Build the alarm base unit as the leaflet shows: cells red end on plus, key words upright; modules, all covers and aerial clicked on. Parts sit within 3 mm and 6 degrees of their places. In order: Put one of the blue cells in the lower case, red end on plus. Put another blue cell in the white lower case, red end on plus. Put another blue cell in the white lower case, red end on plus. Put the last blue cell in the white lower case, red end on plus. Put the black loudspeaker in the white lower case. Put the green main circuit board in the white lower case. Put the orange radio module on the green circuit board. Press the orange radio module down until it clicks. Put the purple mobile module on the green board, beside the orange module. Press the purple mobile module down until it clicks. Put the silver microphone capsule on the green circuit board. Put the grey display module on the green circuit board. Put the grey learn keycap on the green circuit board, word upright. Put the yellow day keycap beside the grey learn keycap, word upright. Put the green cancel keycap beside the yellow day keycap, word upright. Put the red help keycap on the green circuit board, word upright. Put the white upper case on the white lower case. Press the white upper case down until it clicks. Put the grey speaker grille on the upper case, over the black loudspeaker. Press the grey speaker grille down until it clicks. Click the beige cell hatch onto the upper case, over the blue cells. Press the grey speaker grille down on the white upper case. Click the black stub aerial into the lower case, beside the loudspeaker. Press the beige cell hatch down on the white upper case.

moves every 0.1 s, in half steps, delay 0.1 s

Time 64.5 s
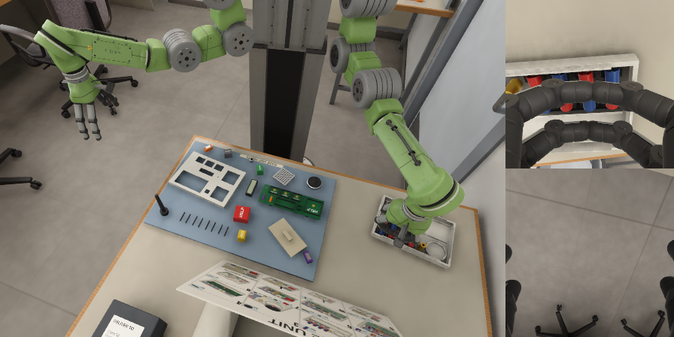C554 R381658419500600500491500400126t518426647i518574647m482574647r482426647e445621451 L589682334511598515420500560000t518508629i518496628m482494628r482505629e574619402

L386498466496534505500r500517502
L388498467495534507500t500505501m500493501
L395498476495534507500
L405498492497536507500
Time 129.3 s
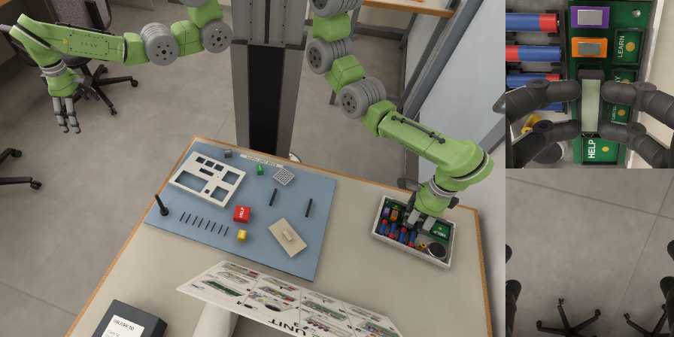C554 R363658426500600500491500400126t518426647i518574647m482574647r482426647e428620459 L607685343500600500549500587014t518516630i518485631m482485630r482515630e573635411

L498510499500498500500
L499512502
L499512502
L499508502i500506497m500505498r500494497
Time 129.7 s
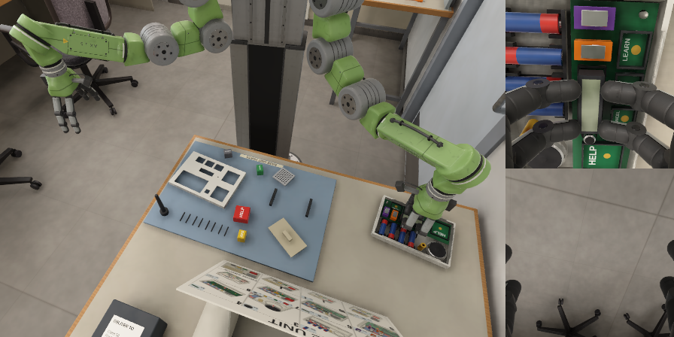C554 R363658426500600500491500400126t518426647i518574647m482574647r482426647e428620459 L607687343500600500547500588014t518516630i518485631m482485630r482515630e573635411

L499504502t500499499i500502499m500502499r500498499
L499502502t500501500i500499500m500499500r500501500
Lt500502500
Lt500503500i500497500m500497500r500503500
Li500497500m500497500
